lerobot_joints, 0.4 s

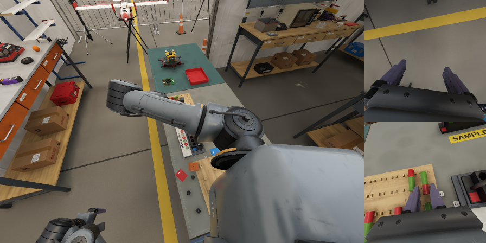R joints 95 12 133 98 15 34 133, 184 -626 31, -66 -24 -71, -34 94 0, 27. L joints 28 -8 -29 79 22 -108 9, 533 30 20, 0 0 -100, 0 100 0, 94. Torso joints 443. Base. Head -85 55. Camera 166 -72 716, 5 -57 -82, -100 -8 0
{"right_j1.pos": 95.2, "right_j2.pos": 11.7, "right_j3.pos": 133.3, "right_j4.pos": 98.1, "right_j5.pos": 14.5, "right_j6.pos": 33.7, "right_j7.pos": 133.2, "right_grip.pos": 29, "left_j1.pos": 27.6, "left_j2.pos": -8.2, "left_j3.pos": -28.9, "left_j4.pos": 78.7, "left_j5.pos": 21.7, "left_j6.pos": -107.9, "left_j7.pos": 8.5, "left_grip.pos": 100, "t1.pos": 443.5, "forward.pos": 0.0, "left.pos": 0.0, "turn_left.pos": 0.0, "pan.pos": -85.3, "tilt.pos": 55.2}

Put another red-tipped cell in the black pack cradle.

{"right_j1.pos": 94.7, "right_j2.pos": 11.6, "right_j3.pos": 132.9, "right_j4.pos": 98.1, "right_j5.pos": 15.4, "right_j6.pos": 33.2, "right_j7.pos": 133.7, "right_grip.pos": 0, "left_j1.pos": 27.6, "left_j2.pos": -8.1, "left_j3.pos": -28.9, "left_j4.pos": 78.8, "left_j5.pos": 21.7, "left_j6.pos": -108.0, "left_j7.pos": 8.5, "left_grip.pos": 100, "t1.pos": 442.8, "forward.pos": 0.1, "left.pos": -0.1, "turn_left.pos": 0.0, "pan.pos": -85.3, "tilt.pos": 55.2}
